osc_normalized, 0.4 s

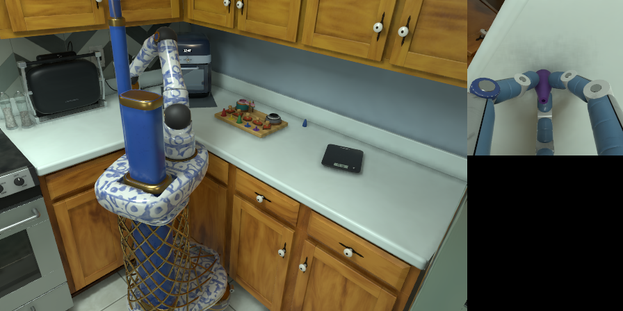R 264 383 25, 1 0 -100, 20 98 0, 14, tips 0 -16 146, 11 6 146, -14 8 146. Base. Camera -1049 -700 795, 81 32 -50, 40 -92 4

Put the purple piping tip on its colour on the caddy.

[0.048, -0.123, 0.197, 0.000, 0.000, 0.000, 1.00, 0.000, 0.000, 0.000, 0.000, 0.000, 0.000, 0.004, 0.000, -0.006, 0.000, 0.000, 0.000]
